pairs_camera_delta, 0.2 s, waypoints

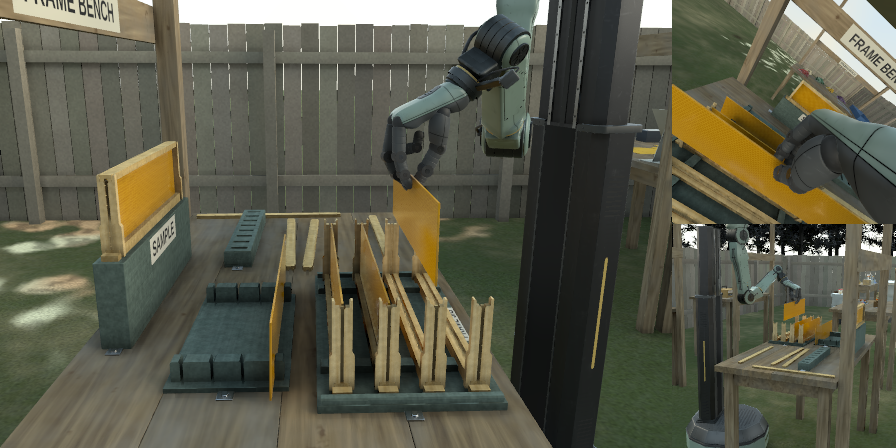R 127 -76 971, -9 97 25, -99 -8 -7, 0, tips 20 47 148, 30 64 150, 9 64 149, -14 47 73. Base. Camera 440, 0 -97 -26

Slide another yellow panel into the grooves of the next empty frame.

position x=+1 y=+8 z=+0 rotation rx=+1.1 ry=-0.6 rz=+0.4 thumb thumb_x=+2 thumb_y=+14 thumb_z=-5 index index_x=-2 index_y=-7 index_z=-3 middle middle_x=-1 middle_y=-7 middle_z=-3 ring ring_x=+0 ring_y=+0 ring_z=+0 | base forward=+0 left=+0 turn_left=+0.0
